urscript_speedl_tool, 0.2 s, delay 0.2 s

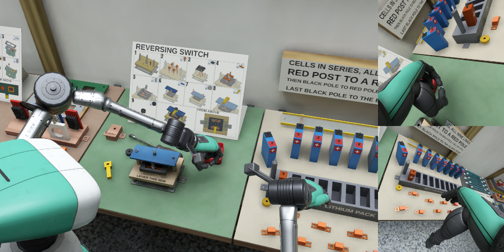R 218 858 585, 0 100 0, 68 0 73, 96, tips 15 -12 123, 21 106 124, 4 106 125, -13 107 122, -28 104 102. L 9 1003 861, 0 100 -1, -85 -1 -53, 0, tips 18 -35 106, 19 -56 108, 7 -44 67, -9 -41 60, -21 -40 55. Base. Camera 1926, -4 69 72, 100 5 0

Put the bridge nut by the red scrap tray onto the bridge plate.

speedl(in_tool([0.000, 0.000, 0.000, 0.00, 0.00, 0.00]), a=5) # right
rq_move(0) # right
set_thumb([0.000, 0.000, 0.000]) # right
set_index([0.000, 0.000, 0.000]) # right
set_middle([0.000, 0.000, 0.000]) # right
set_ring([0.000, 0.000, 0.000]) # right
set_little([0.000, 0.000, 0.000]) # right
speedl(in_tool([-0.053, 0.036, -0.036, -0.01, 0.00, -1.28]), a=5) # left
rq_move(255) # left
set_thumb([0.000, 0.000, 0.000]) # left
set_index([0.000, 0.000, 0.000]) # left
set_middle([0.000, 0.000, 0.000]) # left
set_ring([0.000, 0.000, 0.000]) # left
set_little([0.000, 0.000, 0.000]) # left
set_base([0.000, 0.000, 0.00])
